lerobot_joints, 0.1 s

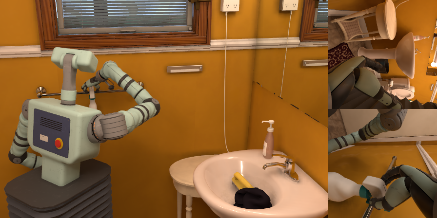R joints 95 17 -39 100 112 -84 -27, 380 181 1125, 43 48 -76, -73 68 1, 39, tips 13 13 104, 18 65 105, 4 65 105. L joints -3 31 -34 96 140 -59 35, 258 46 725, -30 -86 41, -62 50 61, 81, tips 13 10 103, 18 -89 104, 3 -90 105. Torso joints 195. Camera -945 -1186 1700, 78 53 -34, 56 -83 0
{"right_j1.pos": 95.1, "right_j2.pos": 17.4, "right_j3.pos": -39.4, "right_j4.pos": 100.0, "right_j5.pos": 111.5, "right_j6.pos": -84.1, "right_j7.pos": -27.2, "right_grip.pos": 49, "right_thumb_x.pos": 12.7, "right_thumb_y.pos": 13.0, "right_thumb_z.pos": 104.1, "right_index_x.pos": 18.1, "right_index_y.pos": 64.7, "right_index_z.pos": 105.2, "right_middle_x.pos": 4.3, "right_middle_y.pos": 65.3, "right_middle_z.pos": 105.0, "left_j1.pos": -2.5, "left_j2.pos": 30.8, "left_j3.pos": -34.4, "left_j4.pos": 95.8, "left_j5.pos": 140.2, "left_j6.pos": -58.9, "left_j7.pos": 35.2, "left_grip.pos": 100, "left_thumb_x.pos": 12.7, "left_thumb_y.pos": 10.4, "left_thumb_z.pos": 103.3, "left_index_x.pos": 17.8, "left_index_y.pos": -89.1, "left_index_z.pos": 104.2, "left_middle_x.pos": 3.4, "left_middle_y.pos": -89.5, "left_middle_z.pos": 105.2, "t1.pos": 195.2}

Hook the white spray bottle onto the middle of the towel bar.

{"right_j1.pos": 95.1, "right_j2.pos": 17.4, "right_j3.pos": -39.4, "right_j4.pos": 100.1, "right_j5.pos": 111.6, "right_j6.pos": -84.1, "right_j7.pos": -27.2, "right_grip.pos": 75, "right_thumb_x.pos": 12.9, "right_thumb_y.pos": 2.2, "right_thumb_z.pos": 104.3, "right_index_x.pos": 17.6, "right_index_y.pos": 75.9, "right_index_z.pos": 105.6, "right_middle_x.pos": 3.3, "right_middle_y.pos": 75.4, "right_middle_z.pos": 105.0, "left_j1.pos": -2.5, "left_j2.pos": 30.8, "left_j3.pos": -34.4, "left_j4.pos": 95.8, "left_j5.pos": 140.2, "left_j6.pos": -58.9, "left_j7.pos": 35.2, "left_grip.pos": 100, "left_thumb_x.pos": 12.7, "left_thumb_y.pos": 10.2, "left_thumb_z.pos": 103.3, "left_index_x.pos": 17.8, "left_index_y.pos": -89.0, "left_index_z.pos": 104.3, "left_middle_x.pos": 3.4, "left_middle_y.pos": -89.4, "left_middle_z.pos": 105.3, "t1.pos": 195.2}
